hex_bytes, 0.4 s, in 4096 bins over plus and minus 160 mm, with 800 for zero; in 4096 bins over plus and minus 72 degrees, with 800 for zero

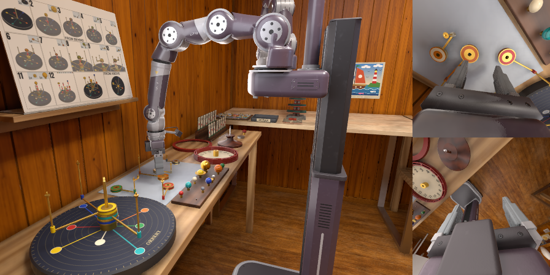R 309 129 1470, 0 100 0, 75 0 67, 94. L -185 366 956, 3 100 1, 25 0 -97, 58. Base. Camera 426, 0 24 97, 100 0 0

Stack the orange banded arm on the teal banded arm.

8048088048008008000008B967C8658057C16ED61F800800800
